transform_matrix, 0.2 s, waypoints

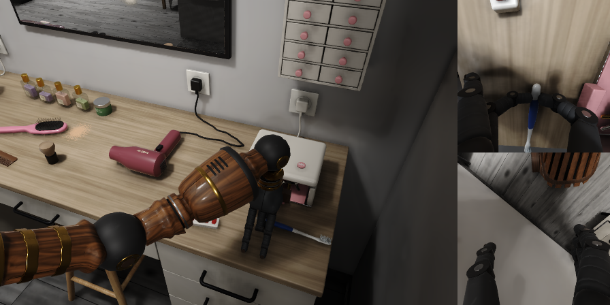R 348 -236 726, 0 0 -100, 0 100 0, 126, tips 0 -75 145, 23 74 147, 0 74 147, -23 74 147. L 676 383 792, -1 0 -100, 70 71 -1, 7, tips 0 15 129, 23 -92 138, 0 -9 130, -23 -92 138. Camera 380 -65 1492, 30 69 -66, 91 -41 0
right matrix: -1.000 0.000 -0.001 0.348 0.000 1.000 0.000 -0.236 0.001 0.000 -1.000 0.726; gripper: 0.126; thumb: 0.000 -0.075 0.145; index: 0.023 0.074 0.147; middle: 0.000 0.074 0.147; ring: -0.023 0.074 0.147
left matrix: -0.711 0.704 -0.006 0.676 0.704 0.711 -0.004 0.383 0.001 -0.007 -1.000 0.792; gripper: 0.007; thumb: 0.000 0.015 0.129; index: 0.023 -0.092 0.138; middle: 0.000 -0.009 0.130; ring: -0.023 -0.092 0.138

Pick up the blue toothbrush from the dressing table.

right matrix: -1.000 0.000 -0.001 0.348 0.000 1.000 -0.001 -0.236 0.001 -0.001 -1.000 0.726
left matrix: -0.782 0.623 0.016 0.671 0.622 0.783 -0.012 0.378 -0.020 0.000 -1.000 0.810; gripper: 0.000; thumb: 0.000 0.008 0.124; index: 0.023 -0.093 0.137; middle: 0.000 0.002 0.124; ring: -0.023 -0.093 0.137
